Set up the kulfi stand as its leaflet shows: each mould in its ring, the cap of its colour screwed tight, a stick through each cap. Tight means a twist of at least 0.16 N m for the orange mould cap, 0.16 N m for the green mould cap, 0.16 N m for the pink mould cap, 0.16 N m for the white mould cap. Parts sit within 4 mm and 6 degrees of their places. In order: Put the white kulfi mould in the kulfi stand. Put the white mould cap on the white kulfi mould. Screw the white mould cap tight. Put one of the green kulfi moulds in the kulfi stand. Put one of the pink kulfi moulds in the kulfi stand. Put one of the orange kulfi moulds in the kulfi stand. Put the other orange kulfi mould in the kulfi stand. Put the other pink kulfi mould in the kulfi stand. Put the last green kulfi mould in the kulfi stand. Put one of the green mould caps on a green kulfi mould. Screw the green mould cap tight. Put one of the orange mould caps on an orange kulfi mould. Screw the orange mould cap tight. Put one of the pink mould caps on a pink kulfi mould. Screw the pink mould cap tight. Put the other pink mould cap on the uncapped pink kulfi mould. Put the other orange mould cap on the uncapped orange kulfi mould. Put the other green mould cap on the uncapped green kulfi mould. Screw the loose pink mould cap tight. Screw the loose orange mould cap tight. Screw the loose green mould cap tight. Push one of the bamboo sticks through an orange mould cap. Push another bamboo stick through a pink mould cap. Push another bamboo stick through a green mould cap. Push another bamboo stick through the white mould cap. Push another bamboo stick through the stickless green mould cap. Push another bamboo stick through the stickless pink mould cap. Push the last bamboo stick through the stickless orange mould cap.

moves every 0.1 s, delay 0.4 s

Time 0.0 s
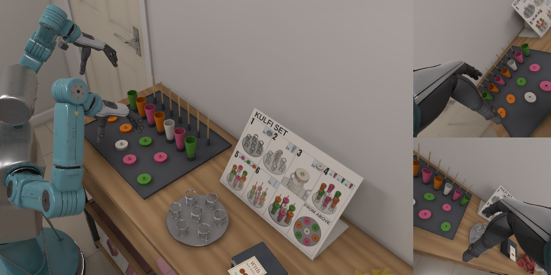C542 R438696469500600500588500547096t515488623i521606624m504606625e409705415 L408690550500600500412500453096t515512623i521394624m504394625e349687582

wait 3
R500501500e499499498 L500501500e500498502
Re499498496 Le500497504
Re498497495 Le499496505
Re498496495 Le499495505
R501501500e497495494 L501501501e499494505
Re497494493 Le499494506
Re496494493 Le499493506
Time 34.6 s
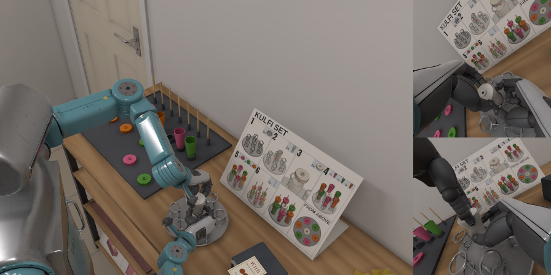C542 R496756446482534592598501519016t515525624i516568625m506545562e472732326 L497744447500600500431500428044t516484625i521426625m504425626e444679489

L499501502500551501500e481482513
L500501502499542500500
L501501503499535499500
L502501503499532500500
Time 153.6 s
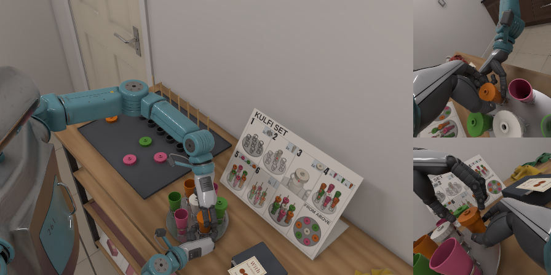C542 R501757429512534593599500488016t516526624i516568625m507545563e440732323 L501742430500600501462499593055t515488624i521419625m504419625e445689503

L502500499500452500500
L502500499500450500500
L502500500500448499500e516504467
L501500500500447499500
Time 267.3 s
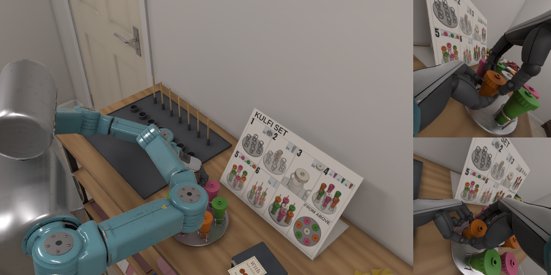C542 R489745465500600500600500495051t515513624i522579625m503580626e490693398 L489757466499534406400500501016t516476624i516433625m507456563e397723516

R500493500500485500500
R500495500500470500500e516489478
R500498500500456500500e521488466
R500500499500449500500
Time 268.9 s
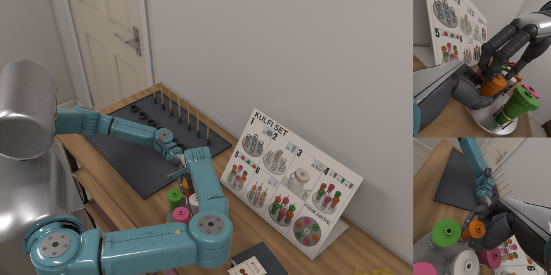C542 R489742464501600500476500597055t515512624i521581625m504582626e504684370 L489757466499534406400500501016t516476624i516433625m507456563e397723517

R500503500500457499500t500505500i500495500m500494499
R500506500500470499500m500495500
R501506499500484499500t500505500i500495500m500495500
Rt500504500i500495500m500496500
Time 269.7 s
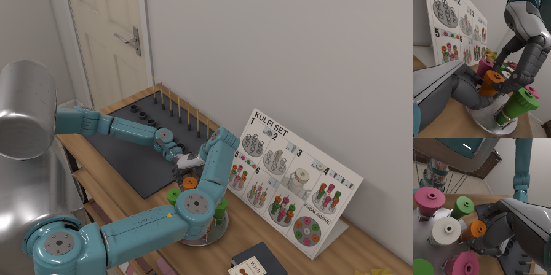C542 R489744464499600501404499527045t516516624i521576625m504577625e494693393 L489757466499534406400500501016t516476624i516433625m507456563e397723517

R500501500500552500500t501520496i500489498m500494498
R500501501501548500500t501517497m500493498
R500501501501544500500t501518497i499487498m500491498e509484477
R500501501501542500500t501517497e505489486
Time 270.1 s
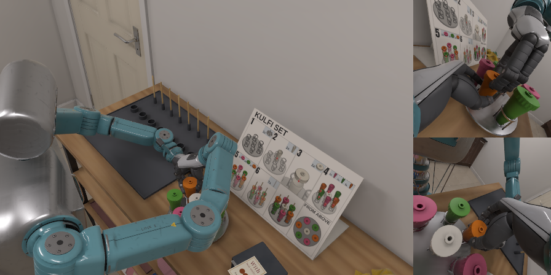C542 R489745464500600499419501558044t515517624i521575625m504576625e497694386 L490757466499534406400500501016t517475624i516433625m507456563e397723517

R500501500501540500500
R500501501500541501500i499488497
R501502501500546501500
R501502502501550500500
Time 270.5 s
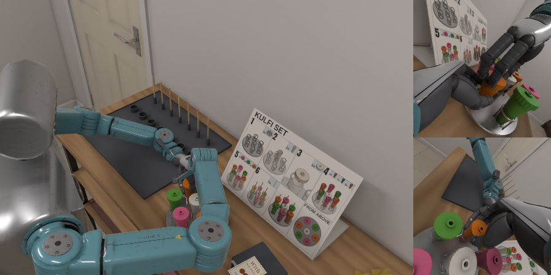C542 R489745464501600499474501597041t516519624i522574625m504576625e503690372 L490757466499534406400500501016t517475624i516433625m507456563e397723516

R501501501501554499500
R501502501500556500500
R502502501499557500500e481509545
R502501501499556499500
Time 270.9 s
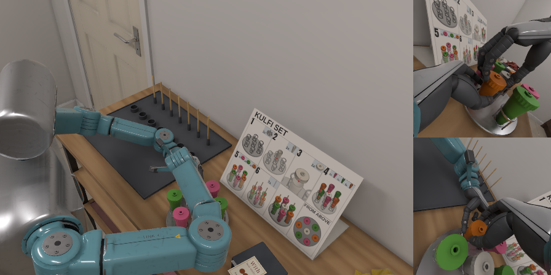C542 R488745464499600500537501593041t516518624i521573625m504575625e503690371 L489757466499534406400500501016t517475624i516433625m507456563e397723516

R501501500499548499500t505520496i499490498e478505539
R500502499499536500500e483497529 L500501501
R501502498499520500500t510520496
R501502498499508499500
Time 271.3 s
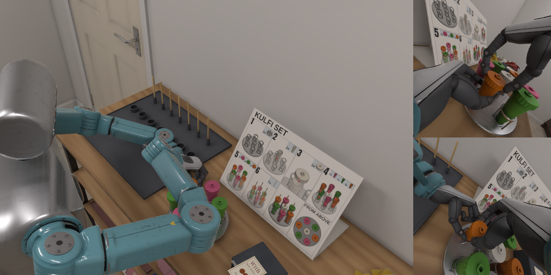C542 R489745465499600501592501538041t512517624i522572625m504575625e497695386 L489756466499534406400500502016t516475624i517432625m507456563e397723516

hold
Rt510519497
Rt508515498i498493499m500492498 Lt502483495i501519494m500499500
Rt503506500i499498500m500497500 Lt501494499i500508499m500499500
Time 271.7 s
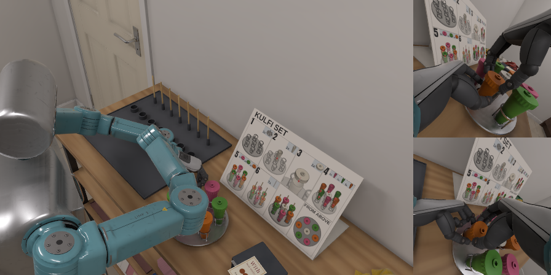C542 R489745466500600501600500497040t511518624i523571625m504576625e490695398 L489756466498534406400500502016t515474624i517432626m507456563e397723516

Rt499500500i500501500m500501500 Lt500501500i500499500m500501500
Rt499499500m500501500 Lm500501500
Rt499498500i500502500m500502500 Lt500502500i501499499
R499501498499501501500t500498500i500502500m500502500 Lt500502500i501498500
Rt500495500i500506500m500505500 Lt499505500i500495500m500500501
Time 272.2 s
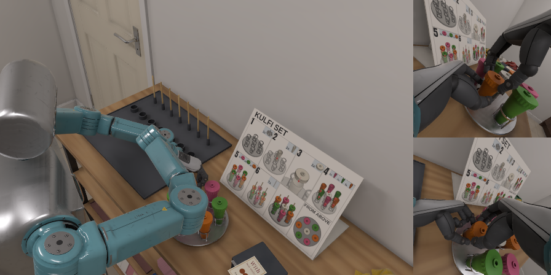C542 R489745466501600501600499497041t512518624i523571625m504576626e490695398 L489756466498534406400500502016t515474623i516431626m507455563e397723516

Rt502495500i499508500m500505500 Lt500508500i499493500m500501506
R500501500t503497500m500505499 Li498495500m500500507
Rm500504499 Lt500503501m500499507
Ri499501500 Lm499500506
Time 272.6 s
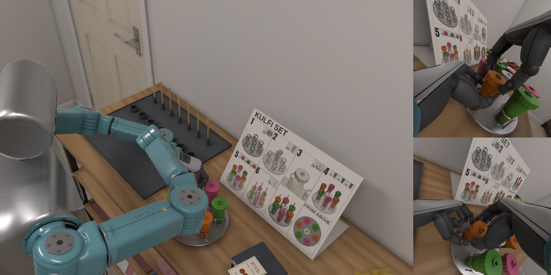C542 R489745465501600500600499495046t512515624i523574625m504579626e490695398 L489757466499534406400500501020t515477624i517429626m507456563e397723516

R501496500e502493500 L500499504
R501490500500499500500e503486500 L500497508
R500484500500495500500m500499500e506480497 L499495514500499500500m500500501
R498481498500490500500e509476492 L497495518500497500500
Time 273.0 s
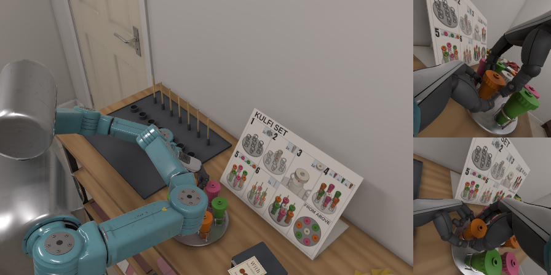C542 R489745465500600500600500495056t514511624i522582625m504583625e490695398 L489757466499534406400500501030t515484624i516423626m507456570e397723516

R497482497500480500500m500498500e513478484 L493499517500494500500
R497486496500471500500e516484475 L489503514500490500500
R496492494500464501500e517490469 L485509507500486500500
R495497493500459501500e518494462 L481514501500483500500
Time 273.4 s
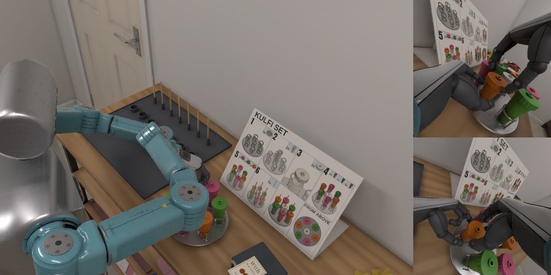C542 R489741465500600500600500498057t515512624i521582625m504585625e491690398 L489756469500534406400500500029t515483625i515422626m506457574e396722517

R494500493500456500500e516497460 L479516498499481500500
R494501493500456500500e513498461 L479514496499481500500
R495501493500456500500e510498463 L480508491500481500500
R495501493500456501500e508498466 L481502486500481500500
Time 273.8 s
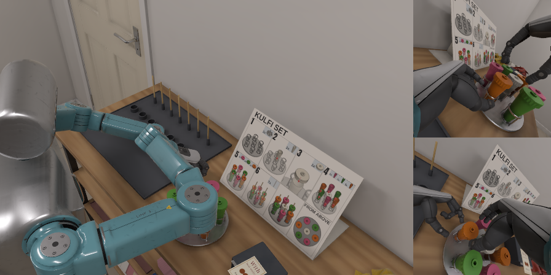C542 R488735463500600500593500536056t515511624i521582625m504583625e498682389 L485757475513535407401500486029t515483625i515422626m506457574e386722521

R495500493500456501500 L483492479500481499500
R496500494500456501500 L485484475500481499500
R496500494500456501500 L487481475500483500500
R495501494500457501500 L489483477500485500500
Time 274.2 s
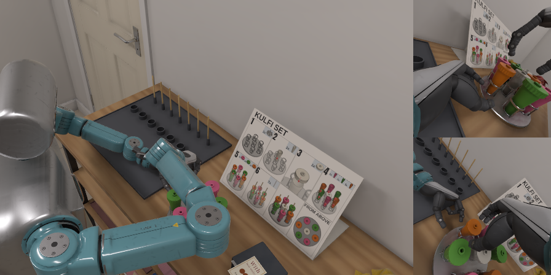C542 R485736460501600500552500585056t515511624i521582625m504583625e503681373 L478762474538535414409500460029t515483625i515422626m506457574e371725521

R495501494500457500500 L493487482500489500500
R495501494500456500500 L496491488499493500500
R495501494500456500500 L498495495
R494501494500455501500 L499499498500499500500
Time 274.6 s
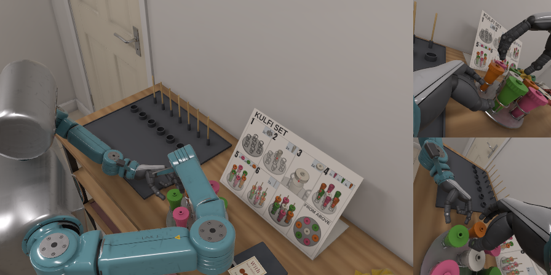C542 R483736457500600500490500599056t515511624i521582625m504583625e505680364 L472757464560534428423500437029t515483625i515422626m506457574e366724521

R494500493500455500500e493506529
R494500493500456500500e492500532 L500500500
R495500494500459500500
R495501495500464499500
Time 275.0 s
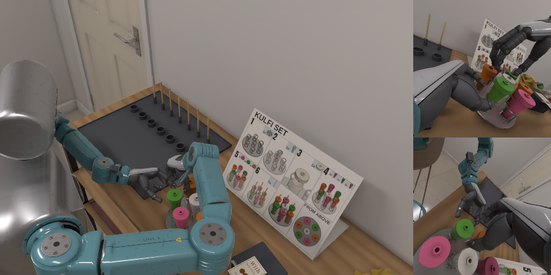C542 R481736454500600500433500574056t515511624i521582625m504583625e504686368 L470752459568534435431500428029t515483625i515422626m506457574e366727519

R497501496500474499500
R498501497499483499500
R499500498499491499500
R500500500
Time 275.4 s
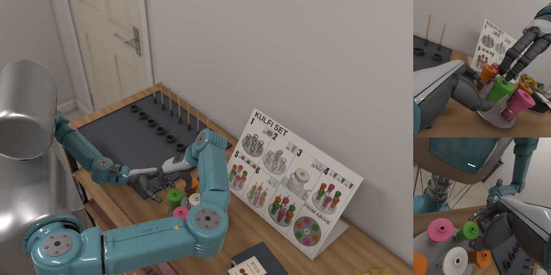C542 R479736452499600501402499520056t515511624i521582625m504583625e501688380 L469753459568534435431500428029t515483625i515422626m506457574e366727519

hold
hold
R500502500 L502501498
R500504500 L505503495
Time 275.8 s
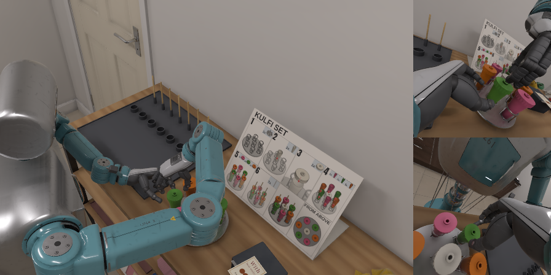C542 R477736450500600500400500491056t515511624i521582625m504583625e498688386 L470752459568534435431500428029t515483625i515422626m506457574e366727519

R500508499 L509505491e508510491
R500510499 L512506489
R500510500 L512506489
R501509501 L511505490
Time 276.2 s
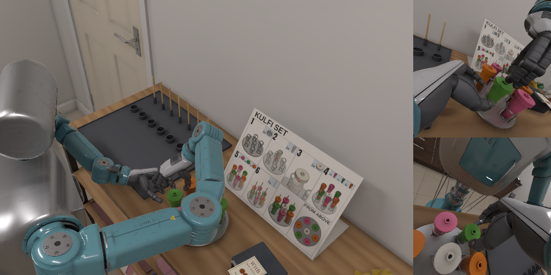C542 R478736450500600500400500491056t515511624i521582625m504583625e498688387 L470753458568534435431500428029t515483625i515422626m506457574e367728519

R501508500 L507504493
R500508500 L504502495t500496500i500504500
R499506500 L502501498t500494500i500506500
R499504500 Li500506500
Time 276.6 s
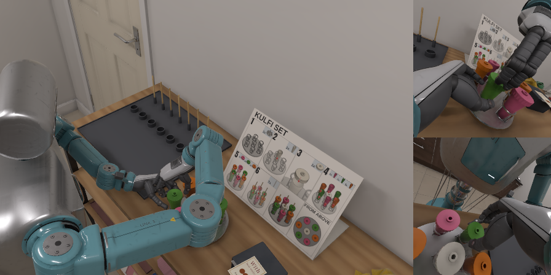C542 R478740450500600500400500491056t515511624i521582625m504583625e498690387 L475755454568534435431500428029t515483625i515422626m506457574e371732515

R500502500 Lt500494500i500507500
Lt500495500i499507500
Lt500495499i500507499
Rt501503500i500497500m500498500 Lt500495499
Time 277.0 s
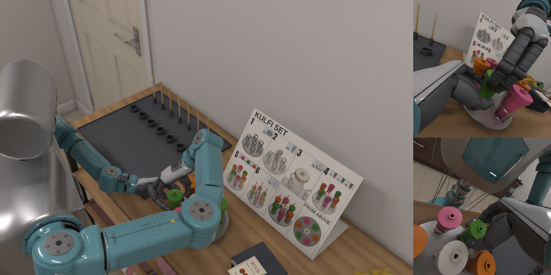C542 R478743450500600500400500491056t515511624i521582625m504583625e497692387 L477756452568534435431500428023t515480625i515426626m506457574e374734513

Rt501505500i500495500m500495500 Lt501486496i502514496m500500498
Ri500495500 Lt502477493i503522493m500500497
Rt500504500i500495500m500496500 Lt503476493i504524492m500500497
Rt500504500i500495500m500496500 Lt503476493i504524492m500500497
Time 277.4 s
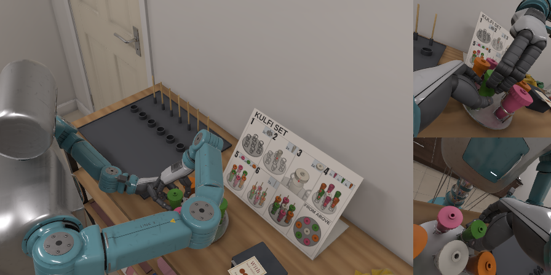C542 R478744450500600500400500491056t515511624i521582625m504583625e497692387 L477756452568534435431500428018t515477625i515431626m506457574e374734513

Rt500504500i500495500m500496500 Lm500500497
Rt500499500i500501500m500496500 Lt502476493m500500497
Rt500504500i500498500m500499500 Lm500500497
Rt500514498i499492499m500497500
